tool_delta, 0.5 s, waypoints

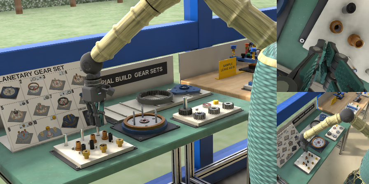R -192 539 1467, 0 100 0, -61 0 -79, 4. Camera 615, -2 28 96, 100 6 0

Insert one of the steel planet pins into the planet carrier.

R517427464500500510496
